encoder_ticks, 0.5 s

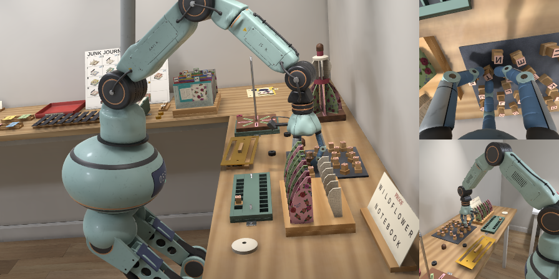R joints 13 36 90 3 45 -70, 516 -120 39, 0 0 -100, 57 82 0, 22, tips 0 -19 146, 16 10 146, -17 10 146. Torso joints 228. Base. Camera 525 -1549 604, -18 93 -31, 98 16 -11
2191,2454,3071,2084,2559,1255,22,0,-19,146,16,10,146,-17,10,146,228,0,0,2048

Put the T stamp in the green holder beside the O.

2191,2453,3072,2084,2558,1255,0,0,-13,146,10,6,146,-11,6,147,228,0,0,2048
